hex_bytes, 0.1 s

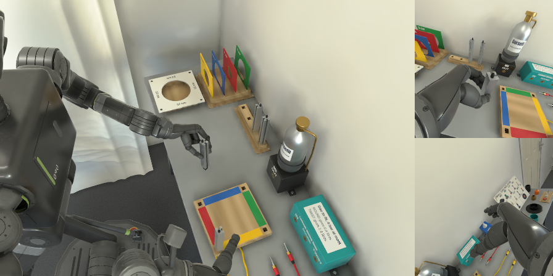R 90 659 208, 64 48 60, 69 -1 -73, 96, tips 15 -12 123, 21 106 124, 4 106 125, -13 107 122, -28 104 102. L -13 980 665, 54 68 -50, -68 0 -73, 15, tips 15 -30 124, 24 -60 126, 6 -60 126, -10 -42 56, -22 -42 51. Base. Camera 1130, 0 80 59, 100 0 0

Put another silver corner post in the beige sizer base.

8008008008008008000008008008008008008008008008008008008008008008008698BE8767597FB8A2FE9800800800800800800800800800800800800800800800800800800
